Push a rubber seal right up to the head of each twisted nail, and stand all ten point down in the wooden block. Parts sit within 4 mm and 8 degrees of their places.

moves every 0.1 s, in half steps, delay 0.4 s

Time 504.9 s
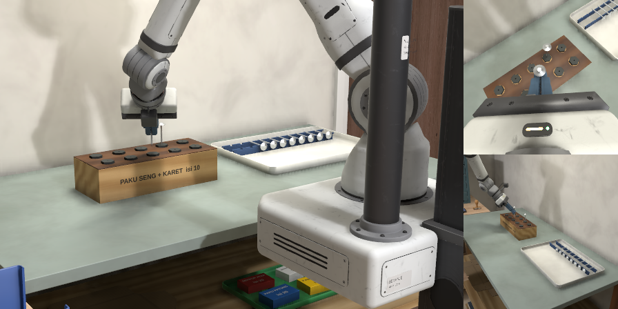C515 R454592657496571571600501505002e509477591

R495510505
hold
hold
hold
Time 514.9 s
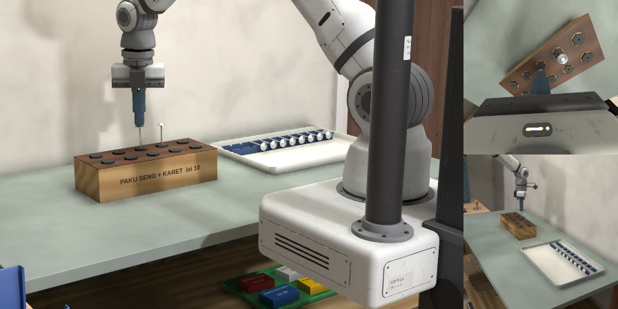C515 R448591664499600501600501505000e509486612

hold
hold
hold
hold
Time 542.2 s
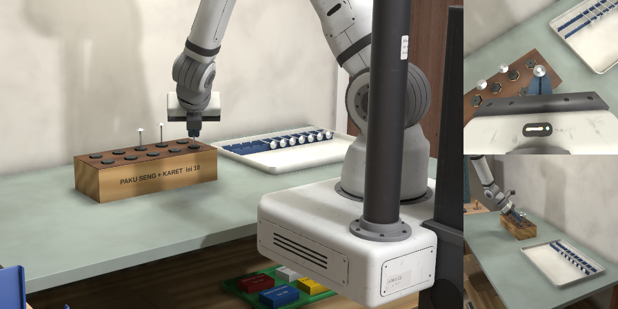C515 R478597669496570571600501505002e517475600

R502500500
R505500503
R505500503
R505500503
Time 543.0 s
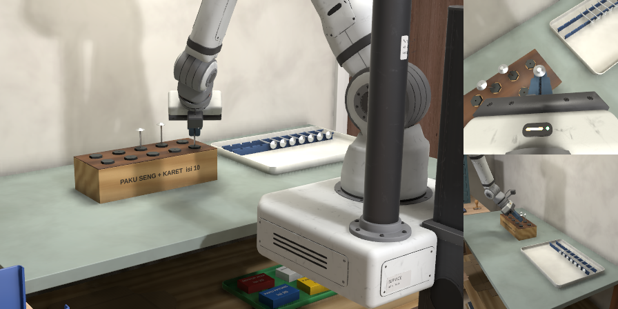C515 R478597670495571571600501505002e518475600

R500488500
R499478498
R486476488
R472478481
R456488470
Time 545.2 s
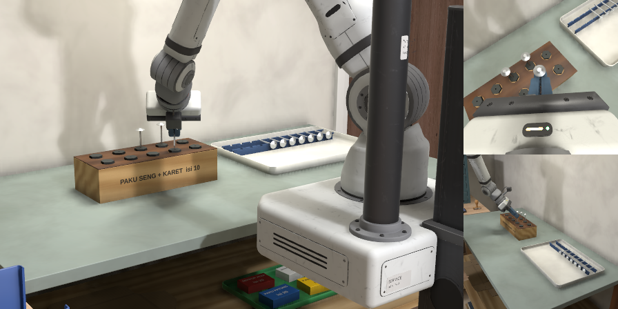C515 R467596662495570571600501505002e513476595

hold
hold
hold
hold
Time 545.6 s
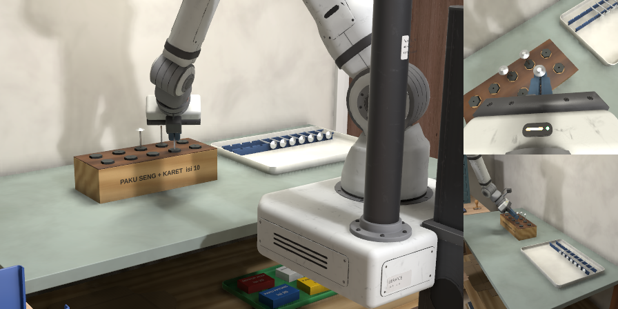C515 R467598662496570571600501505002e511477596

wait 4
R500508500
R500504498498500500500
R500500498
R500498498
hold
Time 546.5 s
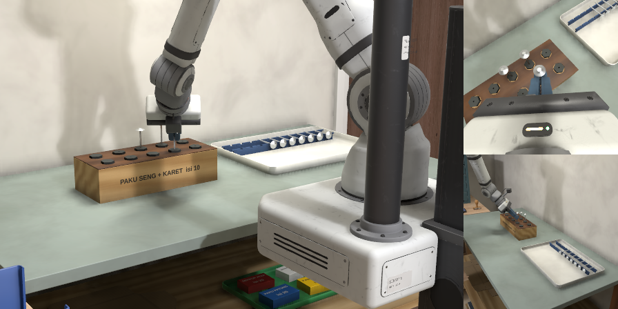C515 R467598662496570571600501505002e512477596

hold
hold
hold
hold
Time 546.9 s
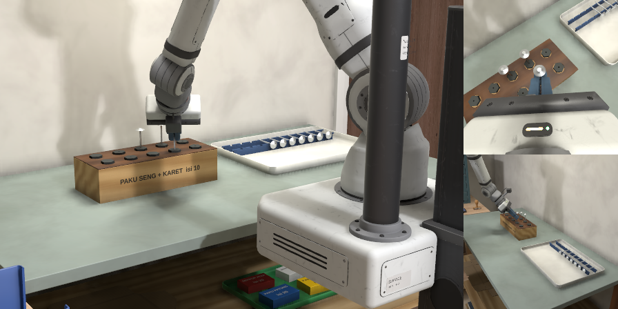C515 R467597662496571571600501505002e512477596

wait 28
R505500503
R509500506
R507500506
hold
R505498503
R505496503
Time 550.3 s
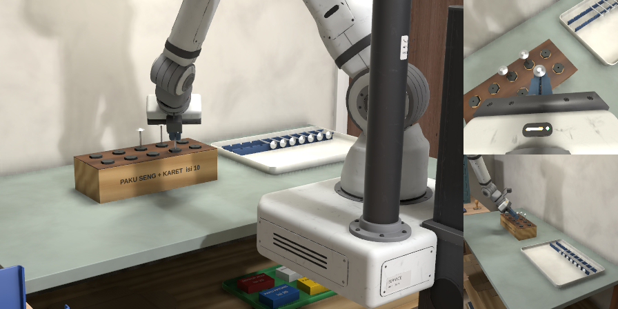C515 R468597662495571571600501505002e512476596

R505496503
hold
R500500500
R497502497
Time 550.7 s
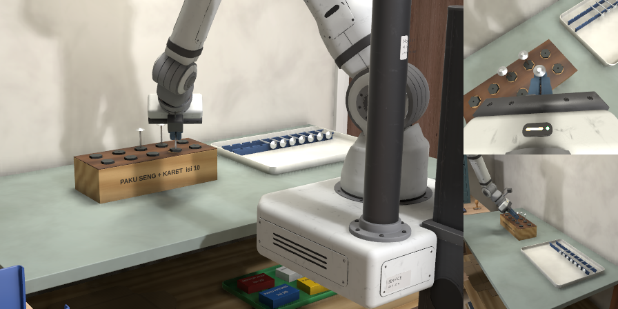C515 R468597663495571570600502505002e513476596

R495502497
R495500497
hold
hold
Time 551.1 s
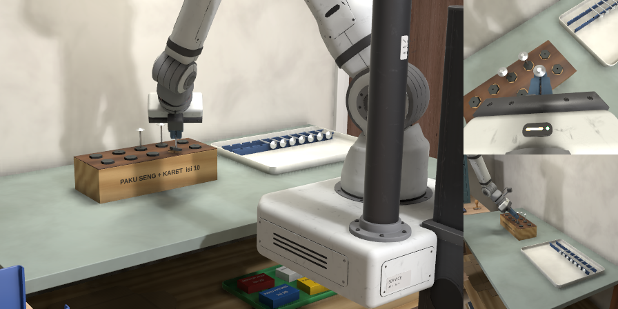C515 R468597663496571571600501505002e513476596

R500488500
R497476497
R486474488
R472480479
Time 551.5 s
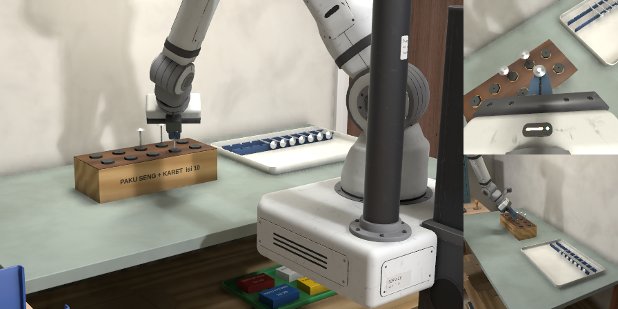C515 R467597662496571571600501505002e512476596

R456488470
R449498465
R463510474
R483516487
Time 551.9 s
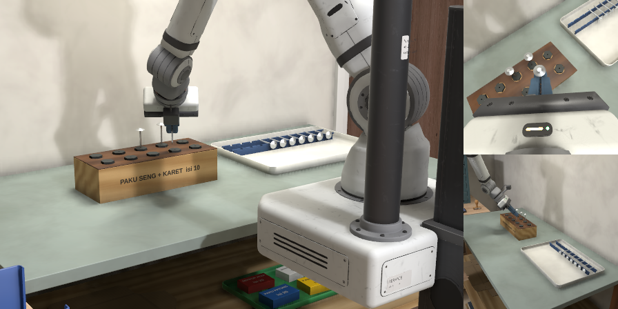C515 R464592660496571571600501505002e514475593

R495512497
hold
hold
hold
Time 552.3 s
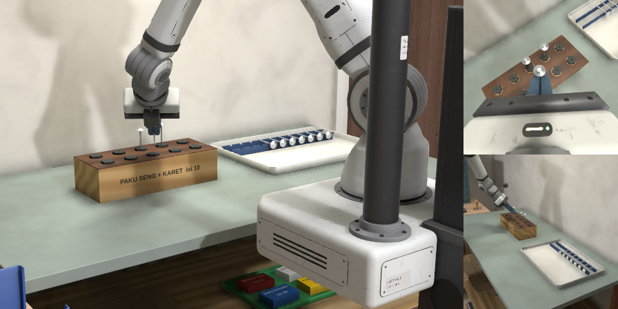C515 R456594655496571571600501505002e509477590

R500502500
R500504498
R500510498
R500512500
R500514500
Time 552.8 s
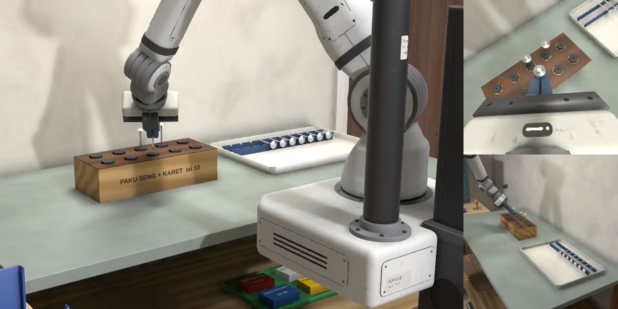C515 R456594654496571571600501505002e508477591

R500512500
R500512502498500500500
R500512502
R501514502
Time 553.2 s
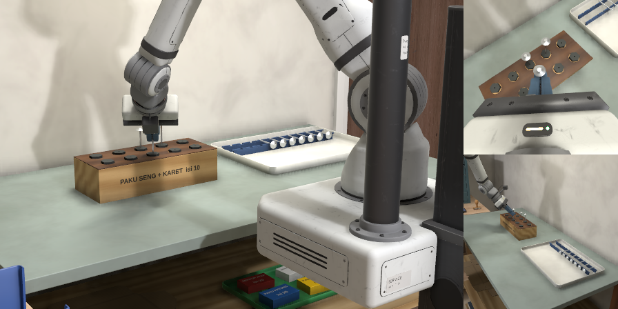C515 R456597654496571571600501505002e507479591

hold
hold
hold
hold
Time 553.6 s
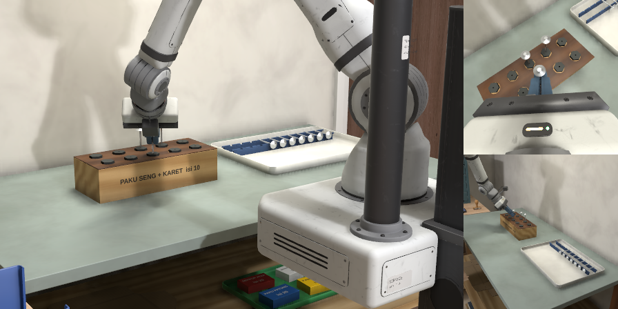C515 R456598654496570571600501505002e506479592

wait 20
R501506502
R502500500500500498513
hold
hold
hold
R500498498
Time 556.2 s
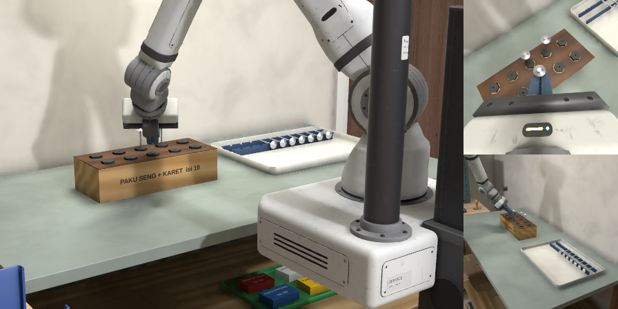C515 R456598654496571571600501505002e506479591

R500488490
R501478480500500500485
R501468469498500501500
R502464468494500500500
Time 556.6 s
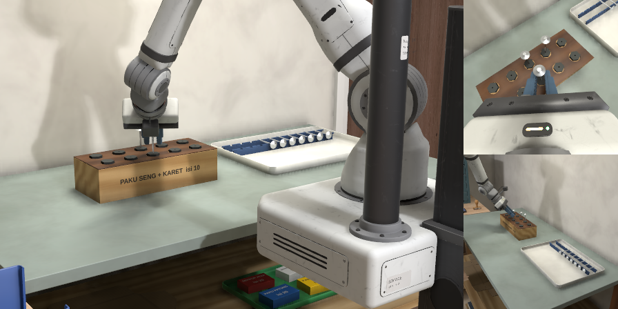C515 R456598654496570571600500505015e506479591

R502468476482500498500
R503476486472500497500
R501478494466500498500
R500480498464500497500
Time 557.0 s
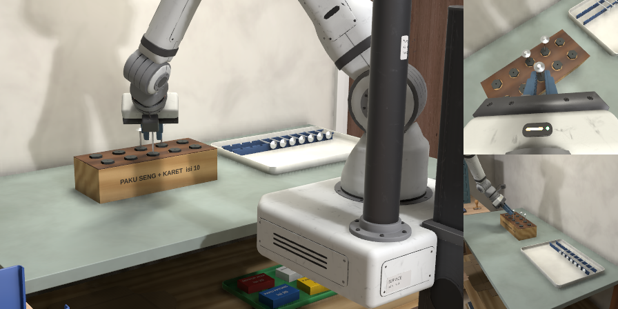C515 R457592649496571570600501505015e511475587

R499482504464500497500
R497488512463500499500
R498496516463500499500
R498502516464500497500
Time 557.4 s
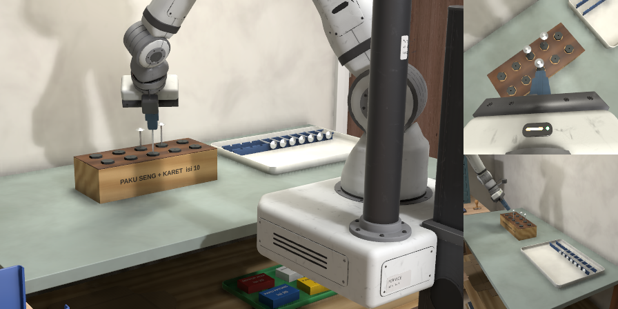C515 R457587647497584554600500505000e518471588

R498506516464500497500
R498506516466500498500
R498504516468500498500
R497502514471500499500
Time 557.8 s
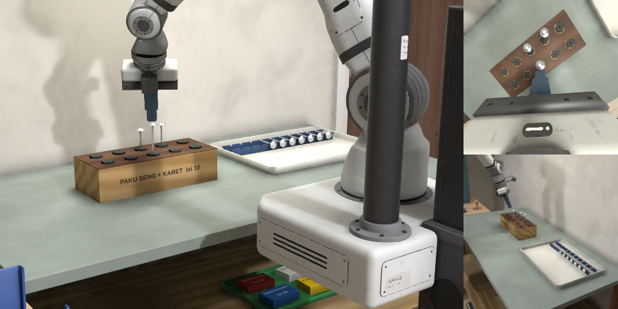C515 R457585649498596530600500505000e520472594

R498502508484500500500
hold
hold
R500498498500500500500
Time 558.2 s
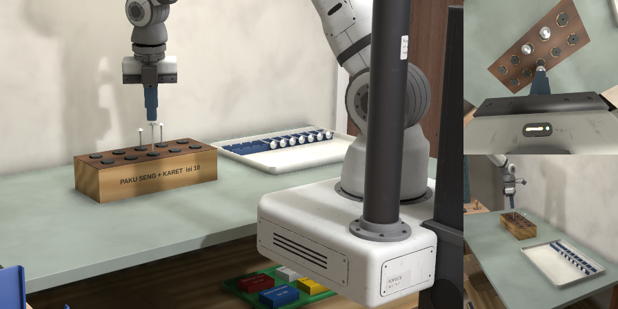C515 R456586653500600505600500505000e517476603

hold
R500502500
R502506499
R502512499
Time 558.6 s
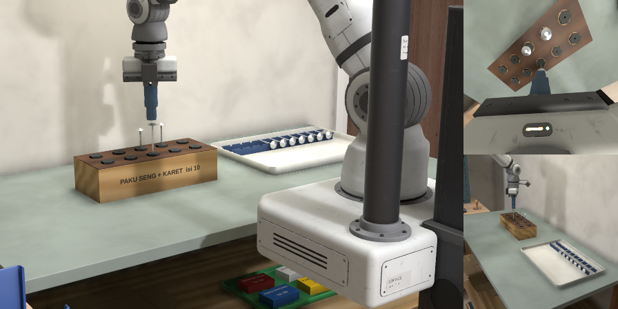C515 R456586653500600500600500505000e517477604

R502518500
R500520500
R500528500
R500534500
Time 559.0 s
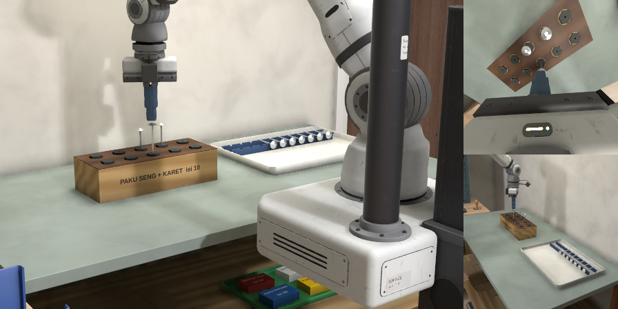C515 R456587653500600500600500505000e517477604

R500536500
R500540500
R500542500
R502544499
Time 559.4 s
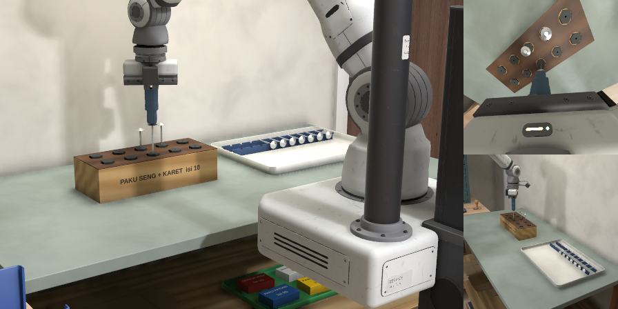C515 R456588653499600501600501505000e516478604

R502544499
R502546499
R500548500
R500550500
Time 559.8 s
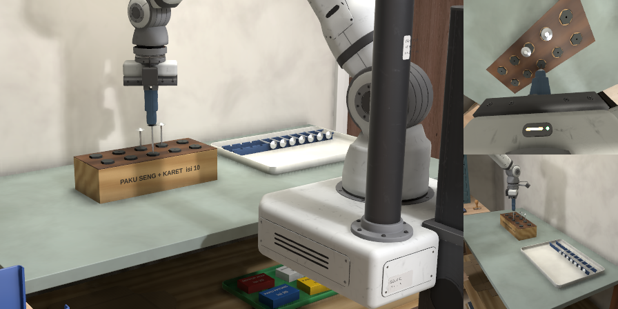C515 R456588654499600501600501505000e516478605

R500550500
R500552500
R500554500
R502554500
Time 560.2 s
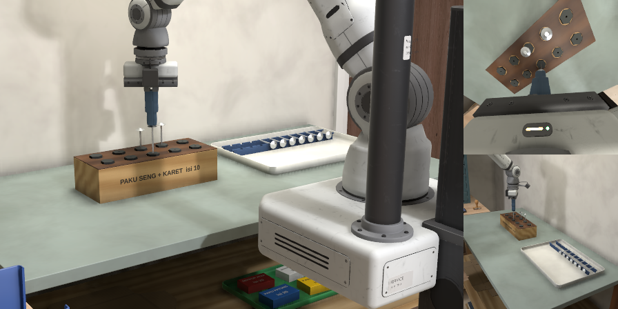C515 R456589653499600501600501505000e516478605

hold
hold
R500550500
hold
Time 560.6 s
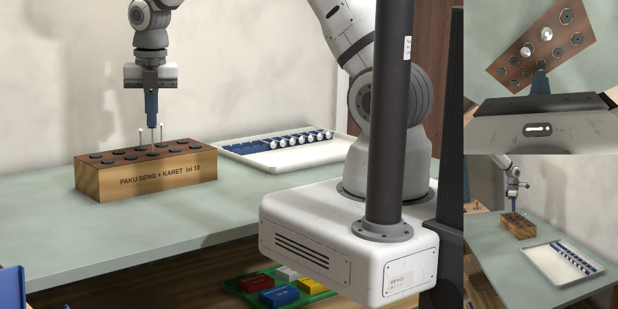C515 R456589653499600501600501505000e515478605

hold
hold
hold
R502546500
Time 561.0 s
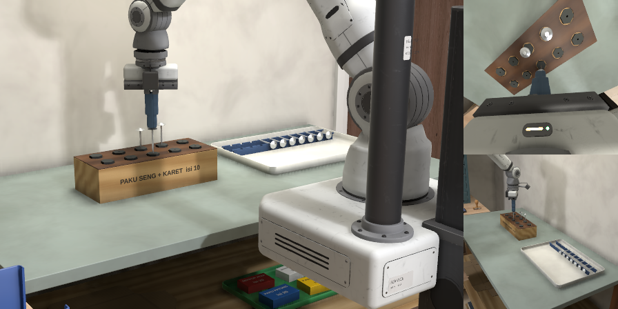C515 R456590653499600501600501505000e515479605

R502546500
R500548500
R500548500
R500548498
